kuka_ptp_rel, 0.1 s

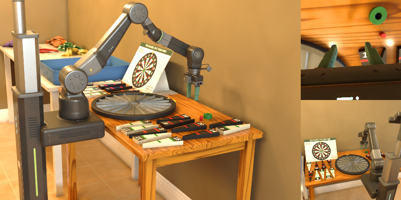R joints 4 52 64 0 64 -4, 664 -108 101, -1 0 -100, 0 -100 0, 60. Torso joints 446. Base. Camera -553 -1919 700, 45 85 -28, 88 -47 2

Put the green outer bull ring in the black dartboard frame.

PTP_REL {A1 1.42, A2 2.28, A3 -3.17, A4 0.00, A5 0.88, A6 -1.41}
